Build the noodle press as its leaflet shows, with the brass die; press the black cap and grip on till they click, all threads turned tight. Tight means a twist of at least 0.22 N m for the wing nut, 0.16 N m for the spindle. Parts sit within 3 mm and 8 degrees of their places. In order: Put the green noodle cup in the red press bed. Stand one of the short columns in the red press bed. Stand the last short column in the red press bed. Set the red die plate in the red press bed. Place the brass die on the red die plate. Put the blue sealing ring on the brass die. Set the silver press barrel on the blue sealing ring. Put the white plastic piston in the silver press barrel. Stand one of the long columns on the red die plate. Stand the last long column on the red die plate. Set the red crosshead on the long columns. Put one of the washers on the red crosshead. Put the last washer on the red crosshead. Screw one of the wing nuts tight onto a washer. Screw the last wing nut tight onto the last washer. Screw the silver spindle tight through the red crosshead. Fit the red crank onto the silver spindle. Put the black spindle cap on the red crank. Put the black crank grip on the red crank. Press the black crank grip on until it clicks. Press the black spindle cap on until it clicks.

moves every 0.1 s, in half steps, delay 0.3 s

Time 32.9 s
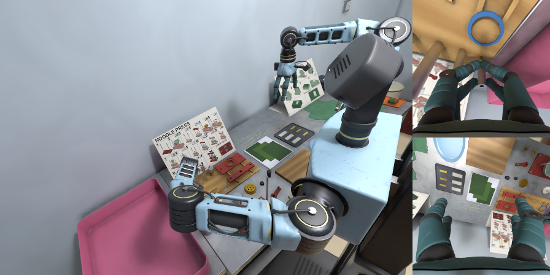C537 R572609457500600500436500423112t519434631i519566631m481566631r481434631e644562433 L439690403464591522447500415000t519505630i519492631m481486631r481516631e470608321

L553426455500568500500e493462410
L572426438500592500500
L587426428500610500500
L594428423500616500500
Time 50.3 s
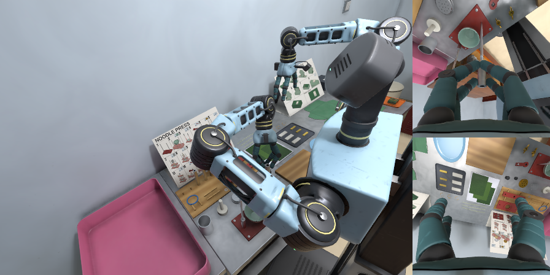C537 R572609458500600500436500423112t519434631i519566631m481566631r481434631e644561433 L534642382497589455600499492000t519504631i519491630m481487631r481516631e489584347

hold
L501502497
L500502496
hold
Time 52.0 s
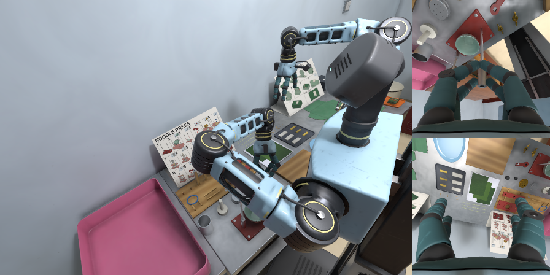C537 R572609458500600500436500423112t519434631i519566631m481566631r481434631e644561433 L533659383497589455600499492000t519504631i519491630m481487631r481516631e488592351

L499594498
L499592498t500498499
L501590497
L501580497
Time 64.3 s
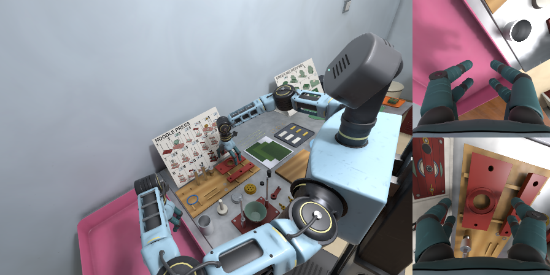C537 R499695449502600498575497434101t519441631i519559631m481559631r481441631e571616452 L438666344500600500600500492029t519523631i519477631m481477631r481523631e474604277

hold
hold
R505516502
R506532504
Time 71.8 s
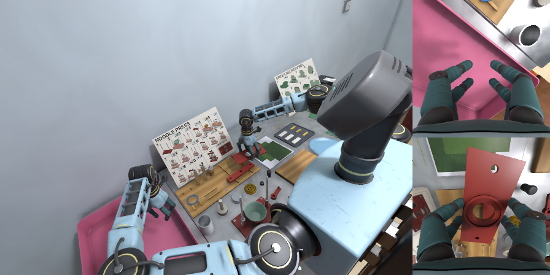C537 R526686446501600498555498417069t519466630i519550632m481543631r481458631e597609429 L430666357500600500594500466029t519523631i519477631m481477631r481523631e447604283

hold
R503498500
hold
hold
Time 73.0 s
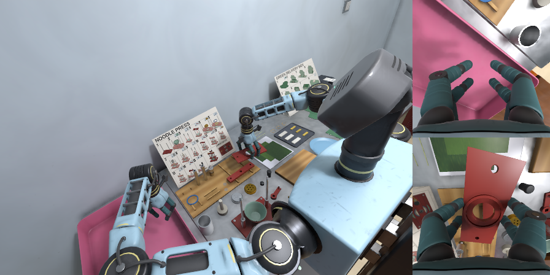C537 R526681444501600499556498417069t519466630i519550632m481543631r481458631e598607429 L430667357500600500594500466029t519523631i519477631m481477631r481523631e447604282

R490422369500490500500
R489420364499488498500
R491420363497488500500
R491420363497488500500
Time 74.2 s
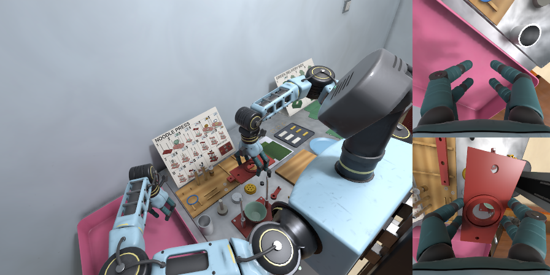C537 R520646382502600499570498428069t519466630i519550632m481543631r481458631e585586421 L430667357500600500594500466029t519523631i519477631m481477631r481523631e447604282

R502530463
R502530483
R501520494
R502510499
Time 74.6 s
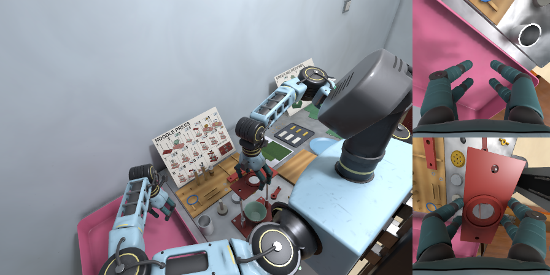C537 R519647368501600499573499431069t519466630i519550632m481543631r481458631e578585416 L430667357500600500594500466029t519523631i519477631m481477631r481523631e447604282

hold
R504500499
hold
hold
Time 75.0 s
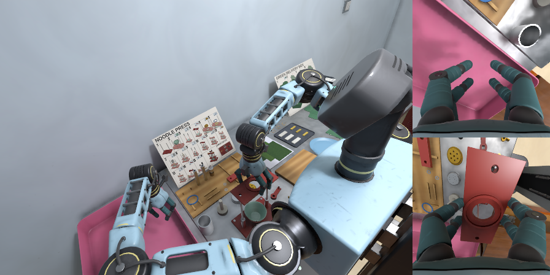C537 R519650368501600499573498431069t519466630i519550632m481543631r481458631e577587417 L430666357500600500594500466029t519523631i519477631m481477631r481523631e447604282

Rt500531490i501449489
R502498499
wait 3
R501500502
R501502502
hold
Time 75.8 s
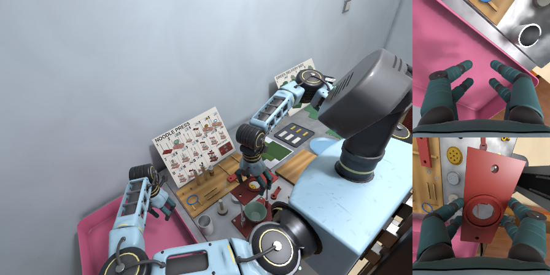C537 R519651368501600499573498431069t519466630i519550631m481543631r481458631e577587417 L430667357500600500594500466029t519523631i519477631m481477631r481523631e447604282

R502502499
R503502498
R503504498
R504504499
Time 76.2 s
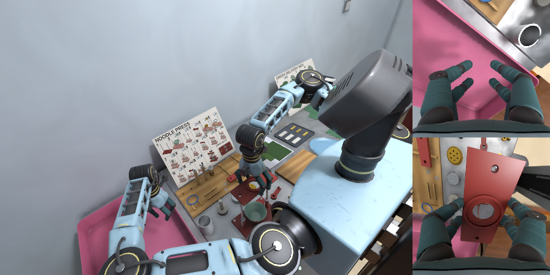C537 R518651368501600499573498432069t519466630i519550631m481543631r481458631e577587417 L430667357500600500594500466029t519523631i519477631m481477631r481523631e447604282

R503504500
R503504500
hold
hold
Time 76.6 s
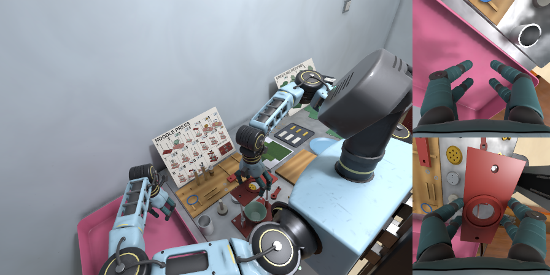C537 R518652368501600499573498431069t519466630i519550631m481543631r481458631e577587417 L430666357500600500594500466029t519523631i519477631m481477631r481523631e447604282

hold
R504518499
R504538499
R504558499
R503564500
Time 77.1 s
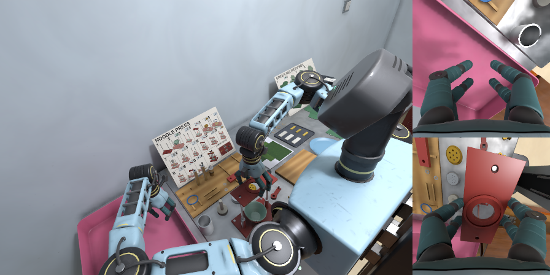C537 R518653368501600499573498431069t519466630i519550631m481543631r481458631e576588417 L430666357500600500594500466029t519523631i519477631m481477631r481523631e447604282

R503570500
R504570499498500501500
R504570499
R504570499
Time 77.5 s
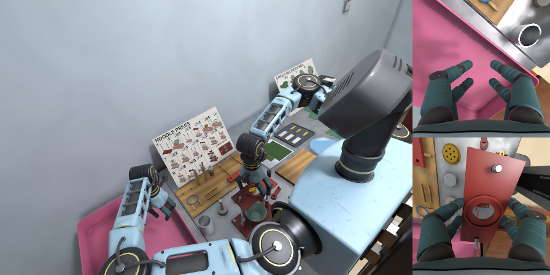C537 R518663368501600499573498432069t519466630i519550631m481543631r481458631e575592417 L430667357500600500594500466029t519523631i519477631m481477631r481523631e447604282

R503570500
R503570500
R503566500e485528494
R503560498
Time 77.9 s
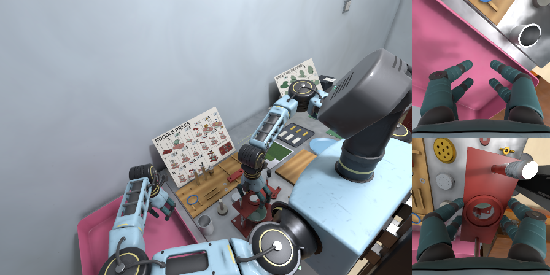C537 R519675368501600498573498432069t519466630i519550631m481543631r481458631e572598417 L430666357500600500594500466029t519523631i519477631m481477631r481523631e447604282

R503546498
R504532499
R503518500
hold
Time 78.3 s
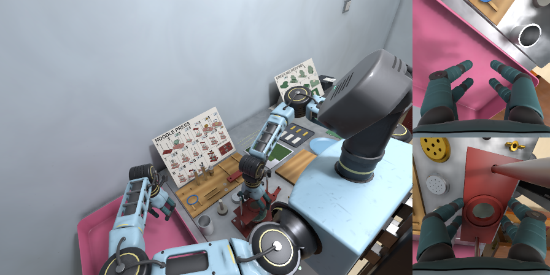C537 R519686368501600498573498432069t519466630i519550631m481543631r481458631e570603416 L430667357500600500594500466029t519523631i519477631m481477631r481523631e447604282

hold
hold
Rt500516497i501473499m501471495r501526496
Rt500501500i500501500m500501500r500501500
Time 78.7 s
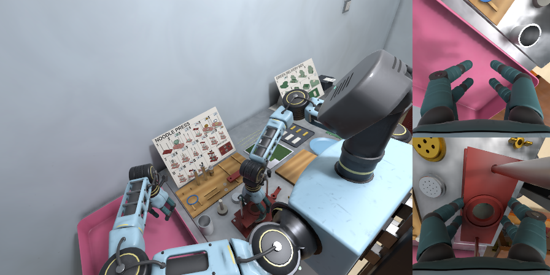C537 R519690368501600498573498432069t519466630i519550631m481543631r481458631e570604416 L430666357500600500594500466029t519523631i519477631m481477631r481523631e447604282

R503498500t500498500i500502500m500502500r500498500
R503494500t500496500i500504500m500504500r500496500
R503474500t500484500i500509500m500509500r500490500
R503448500t500503501i500491502m500490500r500509500
R502408509t500526496i500462499m500464495r500536495
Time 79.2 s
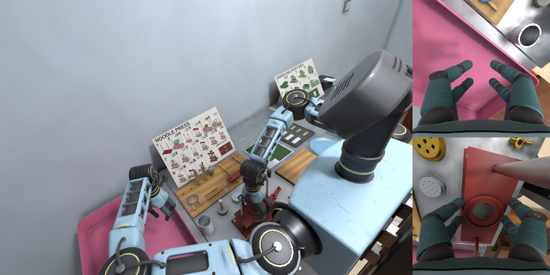C537 R519690368501600498573498432074t519464630i519554631m481546631r481455631e570604416 L430667357500600500594500466029t519523631i519477631m481477631r481523631e447604282

R503376520t500544487i500439487m500443482r500557481
R504354535t500499500i500502498m500500499r500500499
R504346545i500511499m500517503r500483503
R505352552t500486506i500511502m500517506r500482507
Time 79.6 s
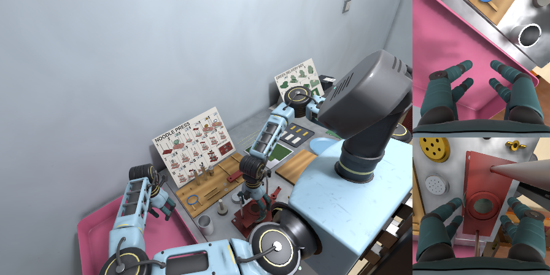C537 R518680369501600498573498431046t519474630i519536633m481528630r481472631e573598418 L430667357500600500594500466029t519523631i519477631m481477631r481523631e447604282

R505366556t500491501i500505500m500512502r500487502
R505402552
R505440549502500499500
R505476552
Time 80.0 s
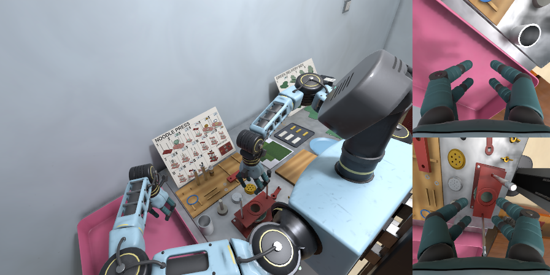C537 R519655376500600498573498431045t519470631i519532631m481529631r481471631e582588420 L430666357500600500594500466029t519523631i519477631m481477631r481523631e447604282

R505500559503500500500r500499500
R505516556
R506528548
R505556546
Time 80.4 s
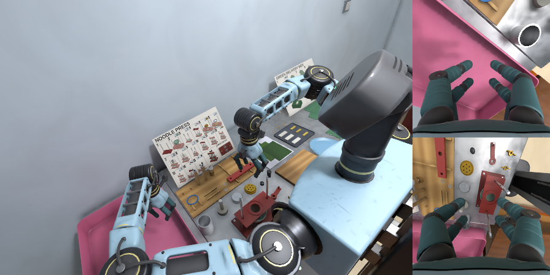C537 R519645385501600498573498432054t519465631i519535631m481534631r481465631e587587422 L430666357500600500594500466029t519523631i519477631m481477631r481523631e447604282

R503588550e509538516
R504622555e509552518
R506642554501500502500e502562516
R506656548e494570512
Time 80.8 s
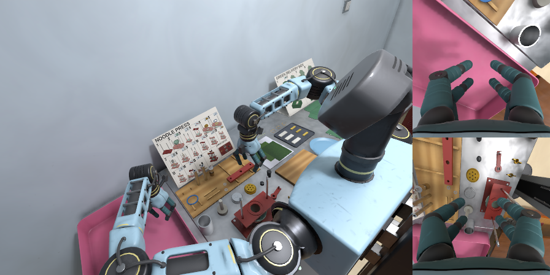C537 R519652394501600499573499432054t519465631i519535631m481535631r481465631e590591424 L430666357500600500594500466029t519523631i519477631m481477631r481523631e447604282

R506658538
R505646524
R504626512
R504592505
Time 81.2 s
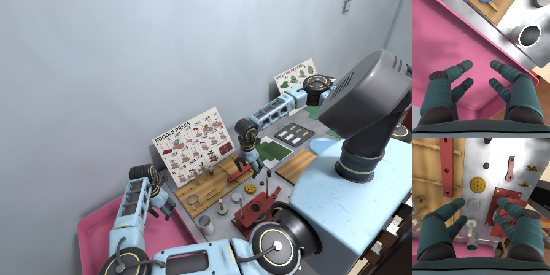C537 R520675403501600499573499432054t519465631i519535631m481535631r481465631e589602426 L430666357500600500594500466029t519523631i519477631m481477631r481523631e447604282

R503560500
R504532499
hold
hold
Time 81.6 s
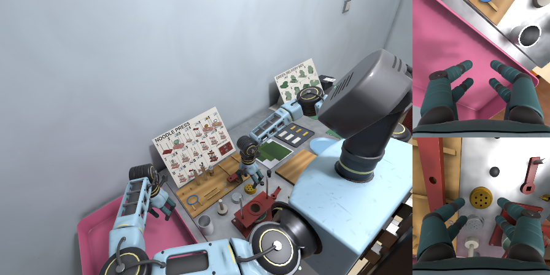C537 R520695405501600499573499432054t519465631i519535631m481535631r481465631e587611426 L430667357500600500594500466029t519523631i519477631m481477631r481523631e447604282

R502500499
hold
hold
hold
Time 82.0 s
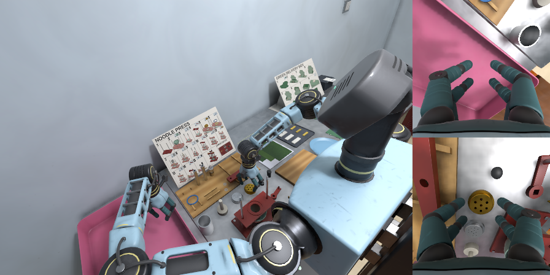C537 R520698405500600499573499432054t519465631i519535631m481535631r481465631e587612426 L430666357500600500594500466029t519523631i519477631m481477631r481523631e447604282

R502514499
R502528499501498502500
R502538499
R502534499
R503522500
hold
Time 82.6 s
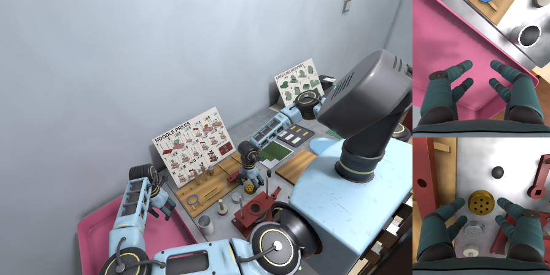C537 R520701405500600500573500432054t519465631i519535631m481535631r481465631e586614426 L430666357500600500594500466029t519523631i519477631m481477631r481523631e447604282

hold
Rt500505500i500495500m500495500r500505500
hold
Rt500505500i500495500m500495500r500505500
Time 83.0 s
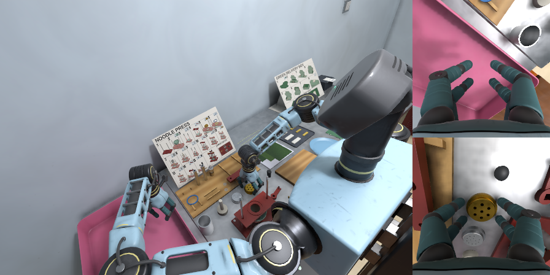C537 R520705405500600500573500432054t519465631i519535631m481535631r481465631e585615425 L430666357500600500594500466029t519523631i519477631m481477631r481523631e447604282

Rt500505500i500494500m500495500r500505500
Rt500505500i500494500m500495500r500505500
Rt500505500i500498500m500495500r500505500
Rt500505500i500500499m500495500r500505500
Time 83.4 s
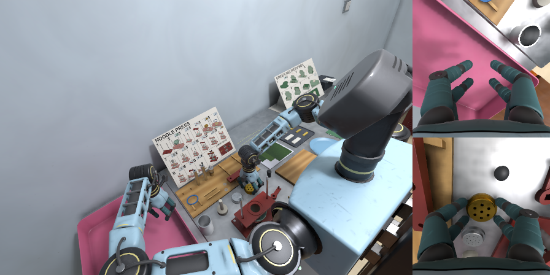C537 R520705405500600500573500432044t519470631i519530631m481530631r481470631e586615425 L430666357500600500594500466029t519523631i519477631m481477631r481523631e447604282

Rt500505500m500495500r500505500
Rt500499500m500499500r500505500
Rt500503499i500494499m500493498r500505499
Rt500511497i500482496m500481494r500516495
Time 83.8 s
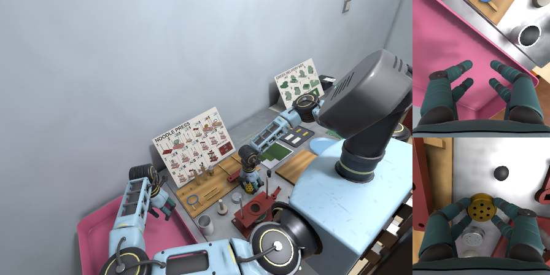C537 R520705405500600500574500432037t519475631i519528631m481527632r481476631e586615425 L430667357500600500594500466029t519523631i519477631m481477631r481523631e447604282

Rt500518494i500474491m500472489r500525490
Ri500476492m500474490
Rt499517494i500475491m500473489r500526489
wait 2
R502488499
R502472499
R502438496t499518494i500473490m500471489r500527489
R503408490t499518493i500473489m500470488r500528488
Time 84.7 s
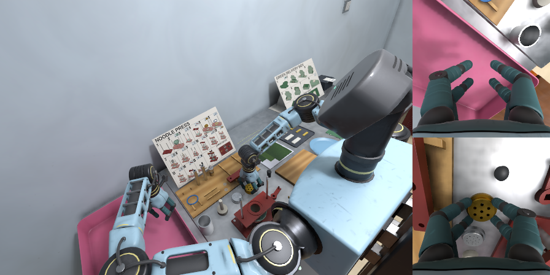C537 R520705405500600500573500432032t519477631i519525631m481525631r481477631e586615425 L430666357500600500594500466029t519523631i519477631m481477631r481523631e447604282

R502378473
R502362456i500472489e503428498
R499354440
R501354432
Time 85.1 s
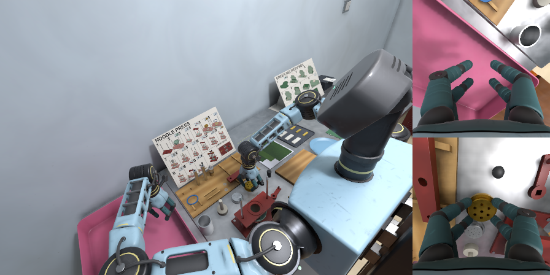C537 R520695404499600500573500432032t519477630i519525631m481525631r481477631e588609426 L430667357500600500594500466029t519523631i519477631m481477631r481523631e447604282

R501358429
R502364430
R504388439
R502412450
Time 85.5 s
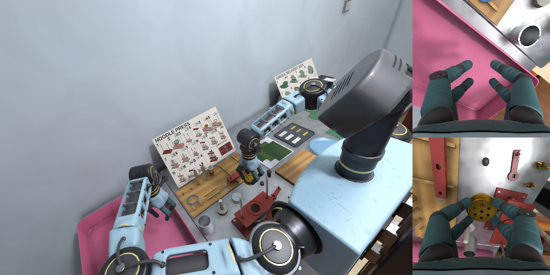C537 R519671395499600500573501432032t519477630i519525631m481525631r481477631e588597425 L430667357500600500594500466029t519523631i519477631m481477631r481523631e447604282

R503438458
R501452462
R502468463
R502478466
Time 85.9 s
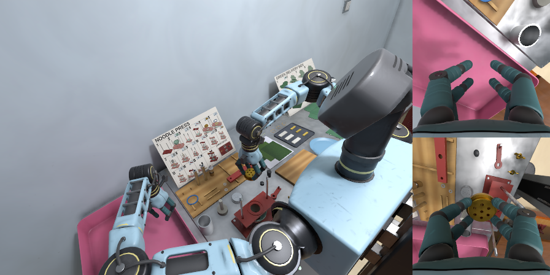C537 R519653385499600500573501432032t519477630i519525631m481525631r481477631e586589422 L430666357500600500594500466029t519523631i519477631m481477631r481523631e447604282

R503494468
R503512468
R502538466
R502568463
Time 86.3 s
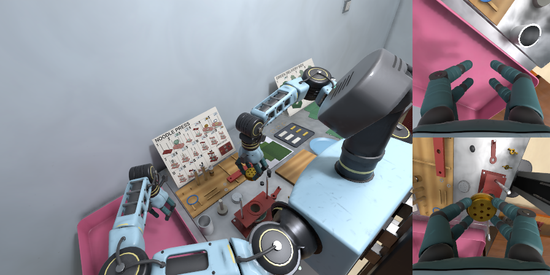C537 R519648379500600500573500432032t519477630i519525631m481525631r481477631e583587420 L430666357500600500594500466029t519523631i519477631m481477631r481523631e447604282

R502600460500498500500
R504622456
R504626462e457546487
R504612469
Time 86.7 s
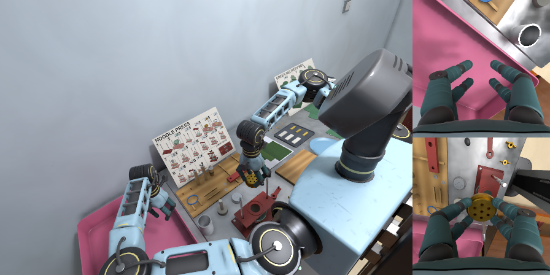C537 R519656374500600500573500432032t519477630i519525631m481525631r481477631e579590419 L430666357500600500594500466029t519523631i519477631m481477631r481523631e447604282

R504582482
R504554492
R503528498
hold
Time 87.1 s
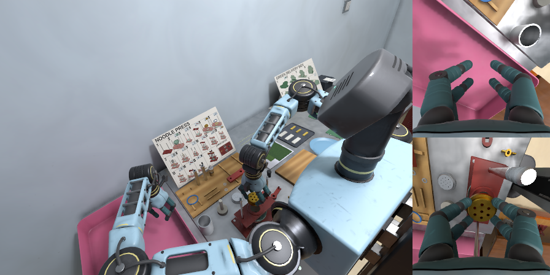C537 R519676367500600500574500433032t519477630i519525631m481525631r481477631e572598417 L430667357500600500594500466029t519523631i519477631m481477631r481523631e447604282

R503504500
hold
hold
hold
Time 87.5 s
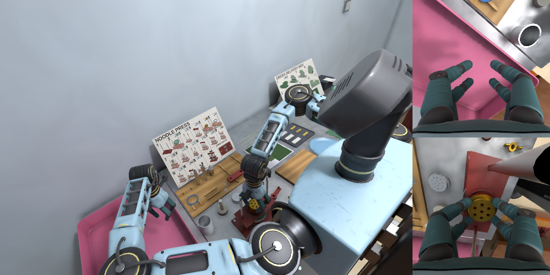C537 R519682367500600500574500433032t519477630i519525631m481525631r481477631e571600416 L430666357500600500594500466029t519523631i519477631m481477631r481523631e447604282

R503500500
R503504500
R503506500
hold
R504504499
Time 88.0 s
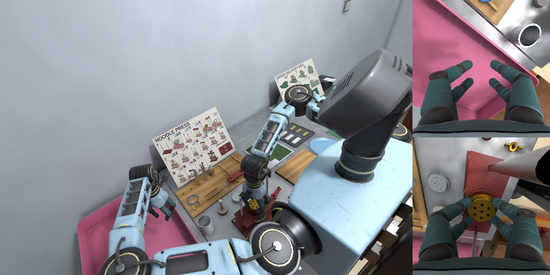C537 R519682367500600500574500433032t519477630i519525631m481525631r481477631e571600417 L430666357500600500594500466029t519523631i519477631m481477631r481523631e447604282

hold
R504504499
R503504500
R502504499
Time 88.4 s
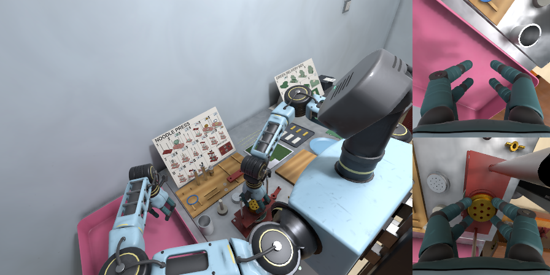C537 R519683367500600500574500433032t519477630i519525631m481525631r481477631e571601417 L430667357500600500594500466029t519523631i519477631m481477631r481523631e447604282

R502504499
hold
hold
hold
